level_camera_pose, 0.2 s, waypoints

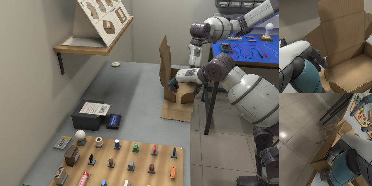R 276 628 1134, -20 96 21, -17 17 -97, 4, tips 22 48 151, 29 73 154, 6 72 153. L 206 565 889, 9 92 39, 92 7 -38, 66, tips 21 -15 153, 30 -101 155, 5 -101 154. Base. Camera 1467, -1 55 84, 100 1 0
R569657534480596521483517403004t500500500i500500500m500500500 L551641472509592539592507462066t500500500i500500500m500500500 B500500500

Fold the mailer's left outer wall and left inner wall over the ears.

R569657533480596520483517403000t505523491i500481492m500493497 L545648466505588547599504484066
